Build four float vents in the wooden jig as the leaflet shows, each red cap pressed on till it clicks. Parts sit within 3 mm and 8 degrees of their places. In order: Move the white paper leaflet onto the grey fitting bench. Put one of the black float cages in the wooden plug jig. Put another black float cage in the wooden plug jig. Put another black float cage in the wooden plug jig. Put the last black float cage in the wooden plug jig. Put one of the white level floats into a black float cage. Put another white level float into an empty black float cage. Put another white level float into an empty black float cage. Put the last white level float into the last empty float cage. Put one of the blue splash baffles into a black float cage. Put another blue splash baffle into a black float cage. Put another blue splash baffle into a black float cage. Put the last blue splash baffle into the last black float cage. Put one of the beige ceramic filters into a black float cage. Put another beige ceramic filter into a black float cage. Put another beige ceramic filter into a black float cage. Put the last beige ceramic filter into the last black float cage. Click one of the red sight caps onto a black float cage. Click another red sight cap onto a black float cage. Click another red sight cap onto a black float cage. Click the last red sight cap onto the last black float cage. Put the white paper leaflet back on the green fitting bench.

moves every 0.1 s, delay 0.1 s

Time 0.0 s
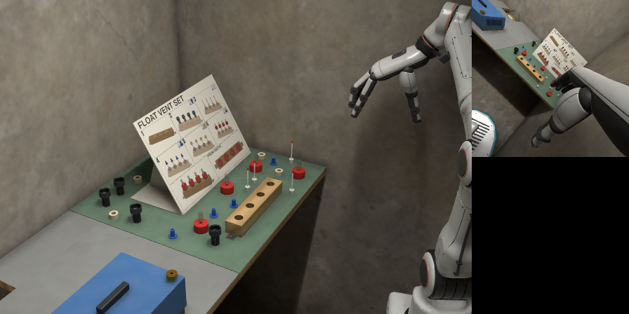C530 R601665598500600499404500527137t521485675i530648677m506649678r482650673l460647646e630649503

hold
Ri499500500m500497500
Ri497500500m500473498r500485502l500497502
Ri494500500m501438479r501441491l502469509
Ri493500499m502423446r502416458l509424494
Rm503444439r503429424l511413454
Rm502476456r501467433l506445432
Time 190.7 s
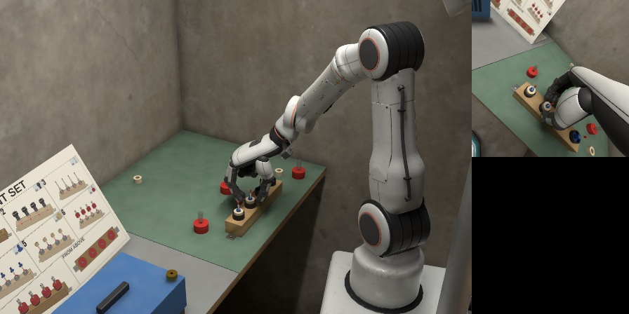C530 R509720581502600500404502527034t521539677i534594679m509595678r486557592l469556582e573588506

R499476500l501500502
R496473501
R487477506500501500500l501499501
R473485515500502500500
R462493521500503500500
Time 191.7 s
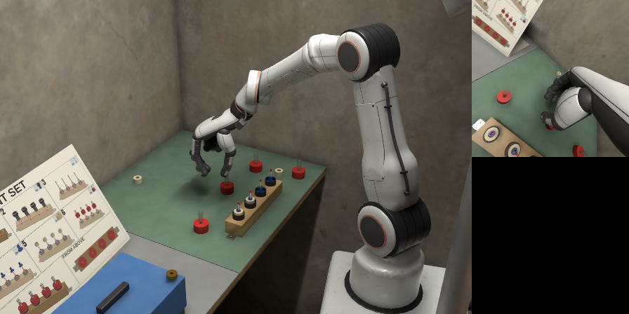C530 R479708598503600498407503537035t521538676i534594679m509595678r486557594l470556584e561593517

R455502524502506502500
R454503524502506502500
R455503523501506502500
R455503524501507502500
R456504524502507502500
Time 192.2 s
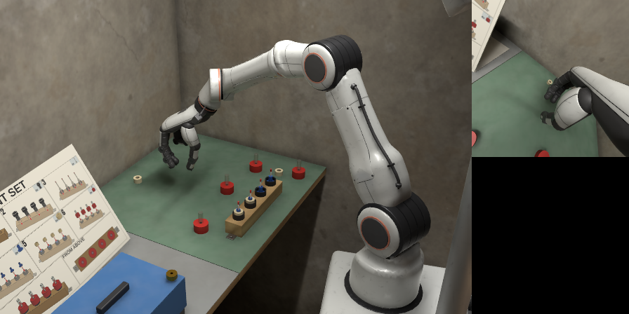C530 R454710612502600498412503547035t521538676i534594679m509595678r486557594l470556584e546604529

R455506524502506502500
R456508523501505502500
R456510523501505502500
R458514523502505502500
R462520520502504502500
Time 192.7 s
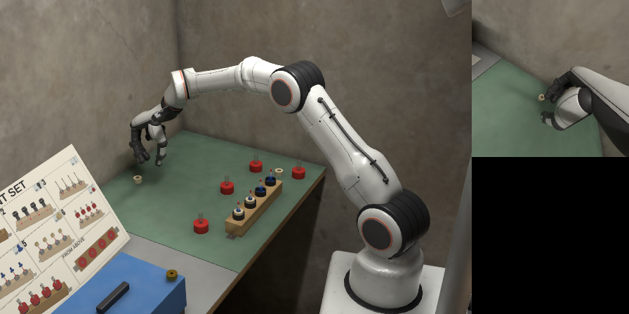C530 R430715625501600498417502556035t521538676i534594679m509595678r486557594l470556584e530624540

R471523515502503502500
R484522509501502502500
R494515503
R499506500501501501500
hold
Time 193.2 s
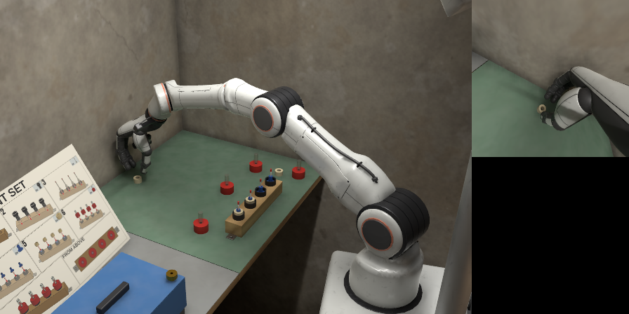C530 R421725630500600498419501559035t521538676i534594679m509595678r486557594l470556584e524637545

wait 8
R501498499
hold
hold
hold
R501505499
R501511499
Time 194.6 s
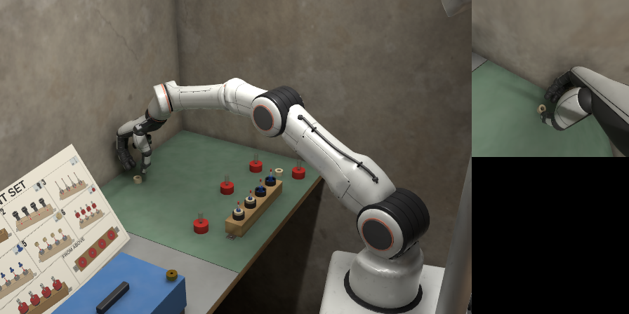C530 R421724630500600499419500559035t521538676i534594679m509595678r486557594l470556584e524637544

R501516499
R501515499t500502500i500496499m500496499
R501511499t500508500i500493499m500490499
R501507499t500511500i500494500m500489500
R501503499i500496500m500495500
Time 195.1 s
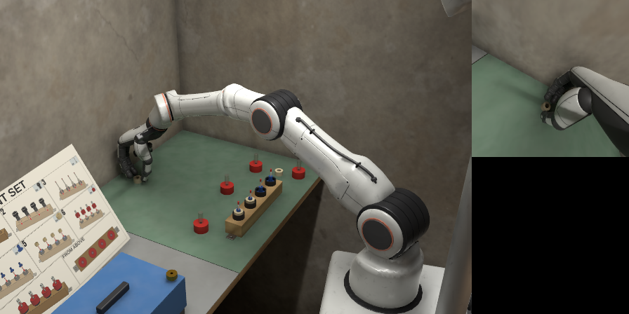C530 R421732630500600499419501559029t521541676i534591678m509591678r486557594l470556584e523640545

Rt500499500i500496500
Rt500501499i500498499m499498499
Rt500504498i499497499m499496498r500500497l500501497
Rt501505499i499500499m500497499r500500496l500500496
Rm500499500r500500496
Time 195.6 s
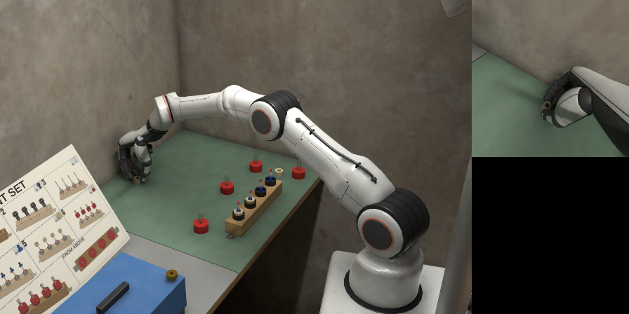C530 R421733630500600499419500559019t521546676i534587678m509584677r486557592l470556583e523640545

Rt500503500i500499500r500500496l500501497
Rr500501497l500501497
R501497499m500498499r500501497
R502488499
R504477498t500504499i500497499m500497499r500501498
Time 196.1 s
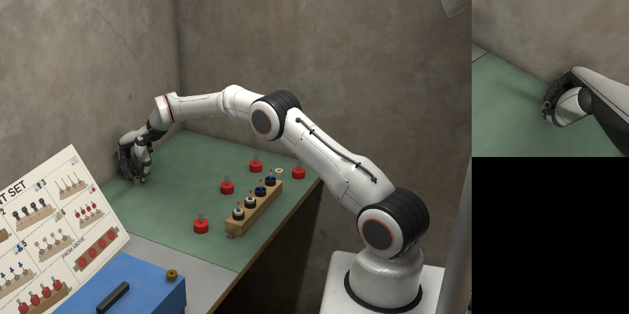C530 R421733630500600499419500559019t521546677i534588678m509585678r486558587l469557578e523640545

R515467494
R527463490t500505499l501500499
R537466487
R544473484t500506498r499501498l501501499
R548479483l500501498
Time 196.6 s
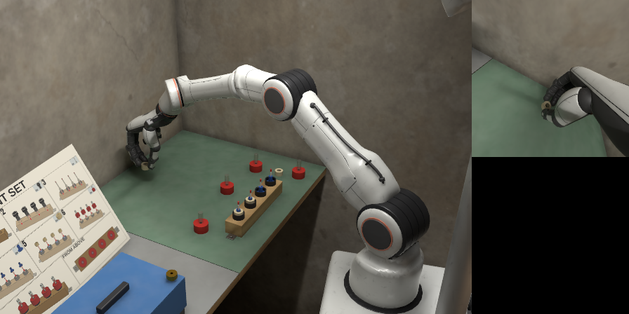C530 R434716625499600500419499559018t521546677i534587678m509584678r486558585l470557577e534617538

R550482482
R550487483i499497500m500497499r500501499
R550489482
R551490482
R551491482
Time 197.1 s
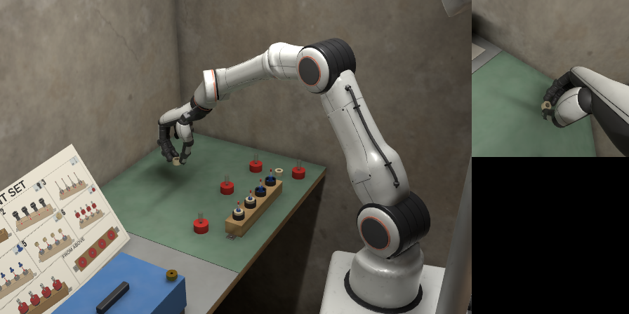C530 R460708616499600500419499559018t521547676i534587678m509584678r486560583l469558575e552599525

R552494482
R552495482
R551495482
R552496482
R552498482
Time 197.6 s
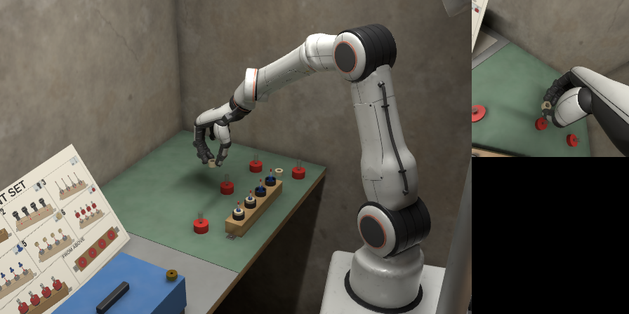C530 R487705606499600500419499559018t521546676i534587678m509584678r486560583l469558575e567590512

R552499482
R550501482
R547504484
R536509488
R521511493
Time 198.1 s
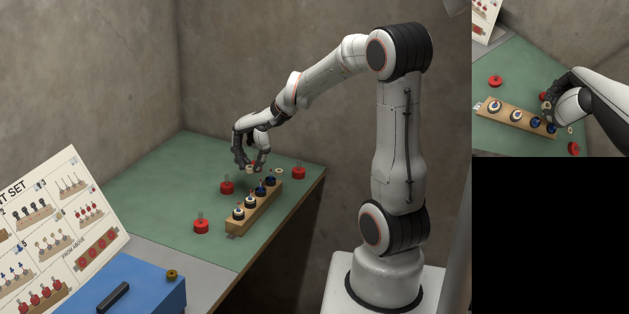C530 R514705597498600500419499559018t521546676i534587678m509584678r486560583l469558575e576586499

R509508497
hold
hold
hold
R501500500
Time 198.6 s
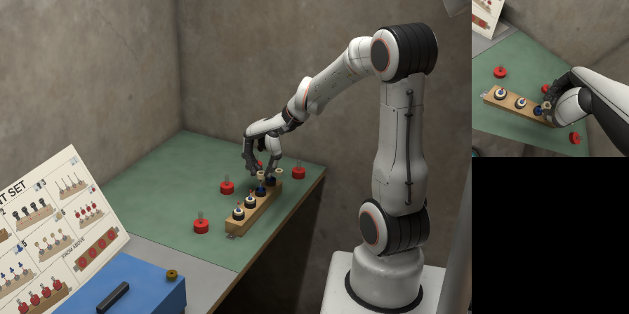C530 R517708595499600499419500559018t521546676i534587678m509584678r486560583l469558575e577586500

hold
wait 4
R499500500
Rt501505499i499496498r500500499
hold
hold
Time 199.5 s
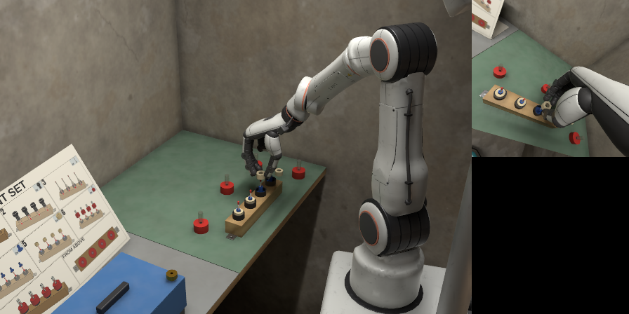C530 R517708596500600499419500559018t521546676i534587678m509584678r486560583l469558575e576587500

R500501500499500501500t501504500i500498500m500499500r500500501l501500501
R501503501498500502500t501504499
R501504502498500503500r500499502l501499502
R500505501
R500505499
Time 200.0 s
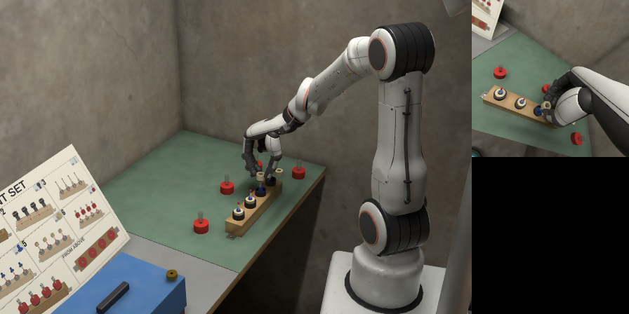C530 R517710596497600497419499559019t522546677i534587678m509584678r486559584l470557577e576587503

R500505499
R500505499
R500505499
R500505499
R500505500
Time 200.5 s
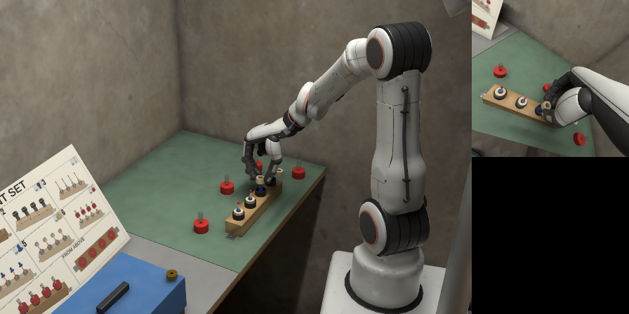C530 R517713596497600497419499559019t522546676i534587678m509584678r486559585l470557577e575587504

R500505500
R500505500
R500505499
R500505499
R500505499
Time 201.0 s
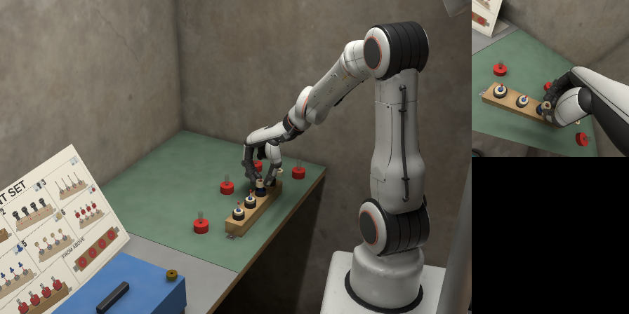C530 R517716596496600497419499559019t522546676i534587678m509584678r486559585l470557577e575588507

R500505500
R500505500
R500504499
R501505499t500502500i500499500
R501505499t501500500i500499500m500499500
